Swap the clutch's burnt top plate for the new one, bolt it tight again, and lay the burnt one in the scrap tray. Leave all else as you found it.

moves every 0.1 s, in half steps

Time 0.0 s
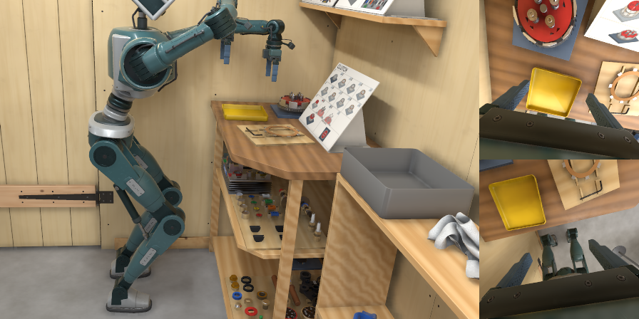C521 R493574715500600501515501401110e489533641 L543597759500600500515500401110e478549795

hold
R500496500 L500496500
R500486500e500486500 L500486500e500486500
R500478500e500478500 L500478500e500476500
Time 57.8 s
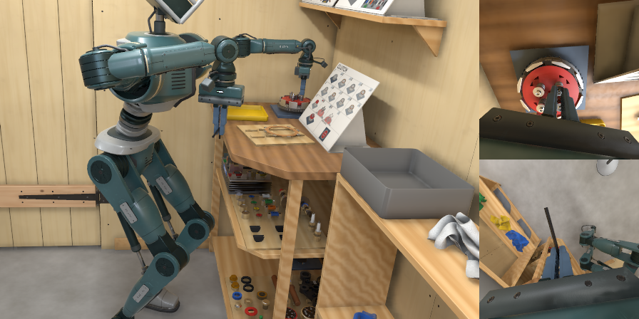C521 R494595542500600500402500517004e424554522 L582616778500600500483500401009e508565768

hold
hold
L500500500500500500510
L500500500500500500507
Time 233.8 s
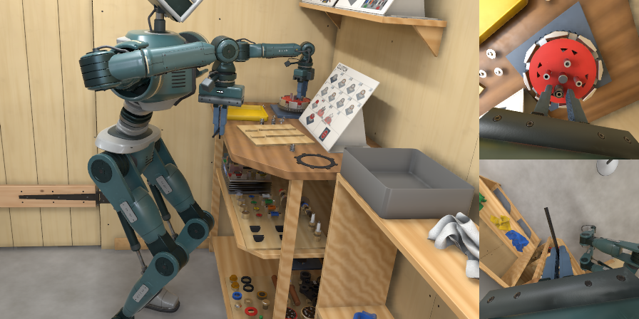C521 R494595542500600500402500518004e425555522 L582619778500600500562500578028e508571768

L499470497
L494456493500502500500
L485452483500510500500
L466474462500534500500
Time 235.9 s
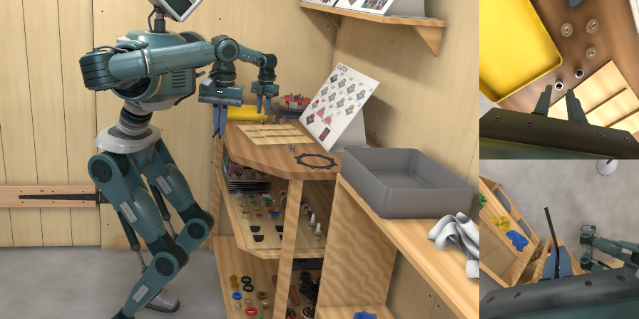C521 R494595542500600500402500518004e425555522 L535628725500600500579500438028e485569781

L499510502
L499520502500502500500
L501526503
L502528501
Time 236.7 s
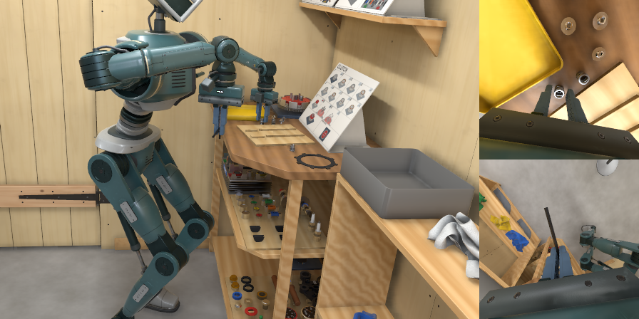C521 R494595542500600500402500518004e425555522 L535636725500600500578500438028e486569780

L500500500
hold
L501500498500500500472
hold
hold
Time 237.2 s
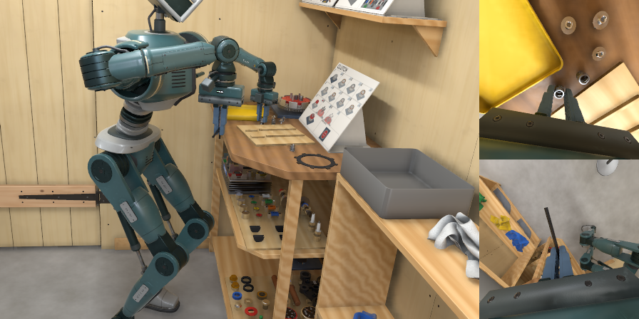C521 R494595542500600500402500518004e425555522 L535636725500600500578500438019e486569780

hold
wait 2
L500498500
L500486500
L501472503
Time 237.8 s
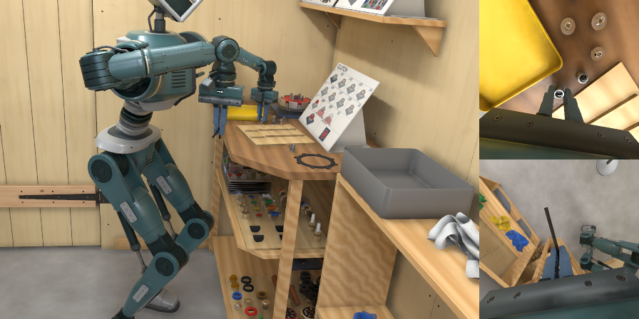C521 R494595542500600500402500518004e425555522 L535634725500600500578500438018e486569780

L502454505
L508442512
L525442534
L544450560
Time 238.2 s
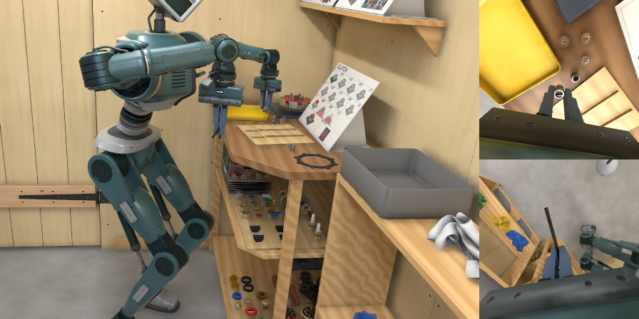C521 R494595542500600500402500518004e425555522 L538624729500600500578500438018e484568781

L559460581
L567468593
L570472596
L570472596501500498500
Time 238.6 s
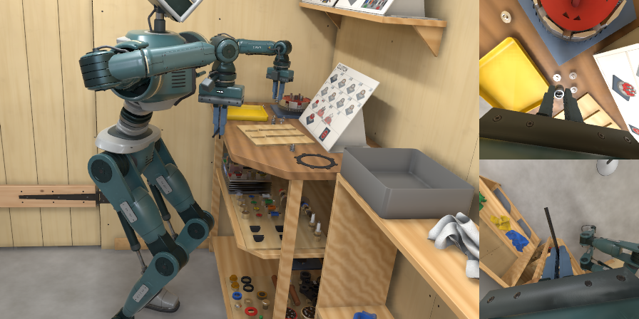C521 R494595542500600500402500518004e425555522 L553615750499600500578500438018e485568781

L570472596
L572472597
L573472595
Re500502500 L571474595e561498469
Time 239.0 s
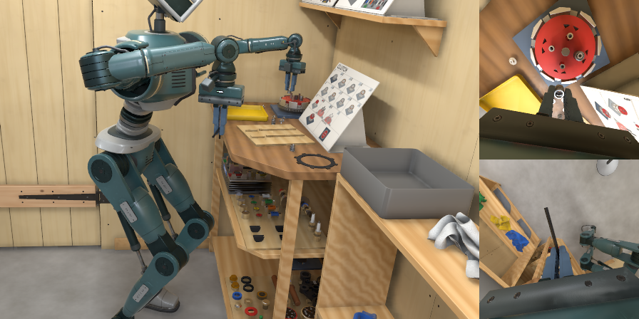C521 R494595542500600500402500518004e424555522 L568609770500600499578500438018e494569777

L567474589e566490460
L561476582e567486454
L547498563503500499500
L532518544
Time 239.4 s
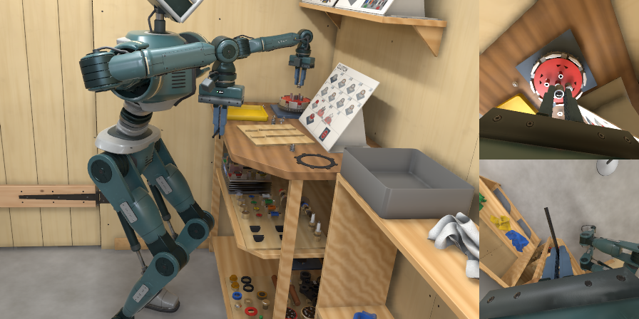C521 R494595542500600500402500518004e425556522 L579607786500600498578499438018e507567769

L517528522
L508526508
L502516501
hold
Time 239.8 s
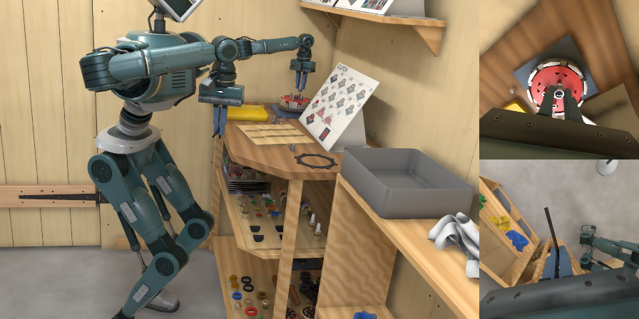C521 R494595542500600500402500518004e425555522 L581611788500600500578500438018e510568767

hold
hold
L502508501
L504516500
L503520499
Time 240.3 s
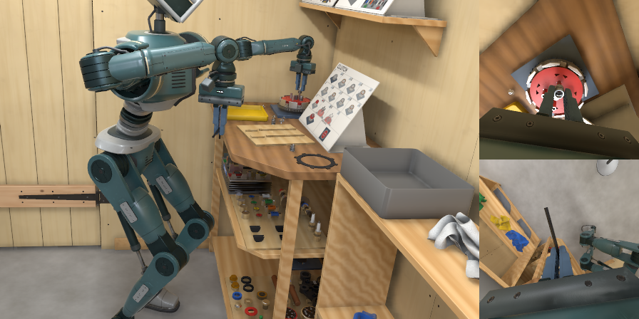C521 R494595542500600500402500518004e425555522 L581613788500600500578500438018e510569767

L500520500
L500520500
L502520501
L500520500
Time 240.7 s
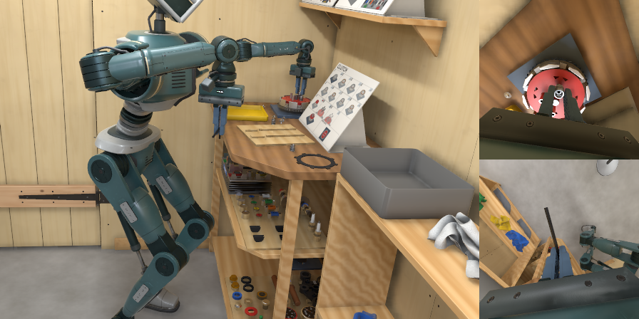C521 R494595542500600500402500518004e425555522 L581618788500600500578500438018e510570767

L500516500
L500510500
hold
hold
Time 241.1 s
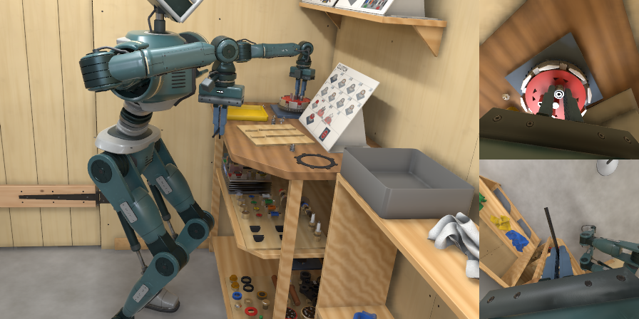C521 R494595542500600500402500518004e425555522 L581620787500600500578500438018e509571767

L500500500500500500510
hold
hold
hold
L500498500
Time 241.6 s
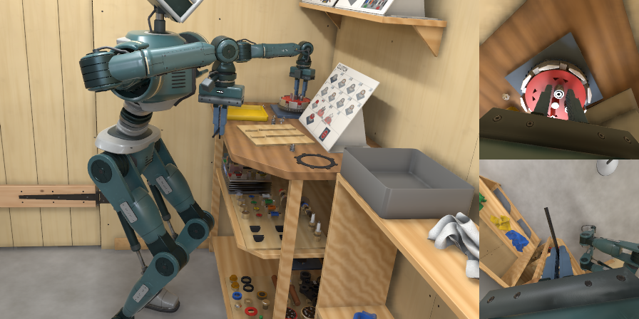C521 R494595542500600500402500518004e425555522 L581620787500600500578500438028e509571767

hold
L500494500
L500484500
L498472499
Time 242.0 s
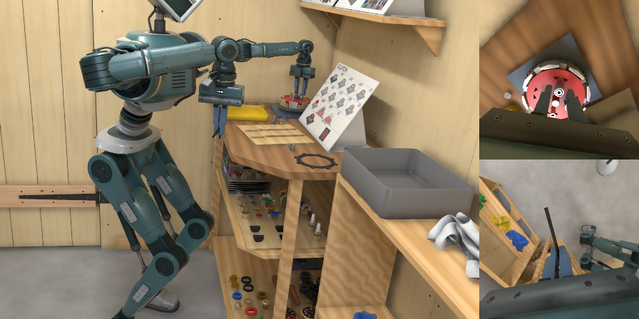C521 R494595542500600500402500518004e425555522 L581617788500600500578500438028e509570767

L495456491500496500500
L489450480500486500500
L474470452500464500500
L460498425500442500500
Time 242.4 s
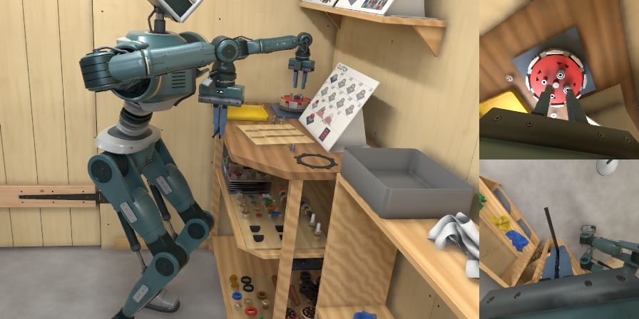C521 R494595542500600500402500518004e425555522 L577610780501600500588500453028e506569770

L446518406499428502500
L442524396499422502500
L440526390499418502500
L440526390497418501500
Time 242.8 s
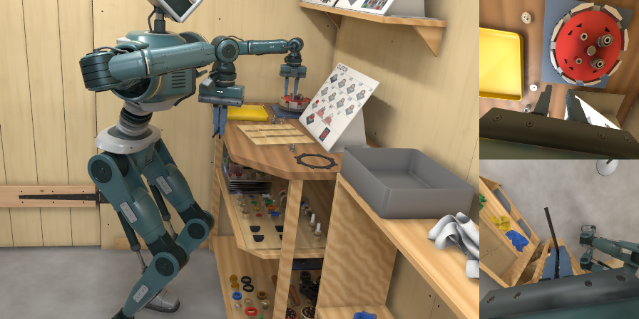C521 R494595542500600500402500518004e425555522 L565614758501600501600499509028e494570777

L439526392497418501500
L441526393497420501500
L444524396499424502500
L449524405499430502500
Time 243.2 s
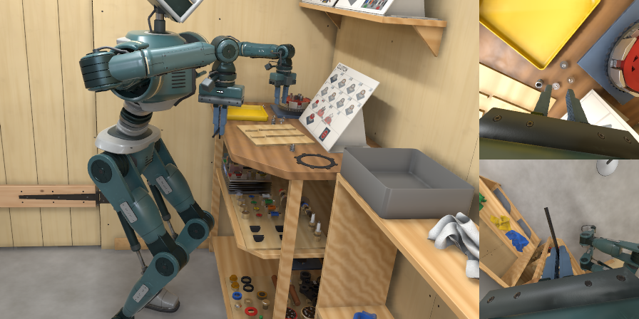C521 R494595542500600500402500518004e425555522 L553619736500600501579499561028e491570778

L460530425498444499500
L472536447498462499500
L484536472499480502500
L496530490499492502500
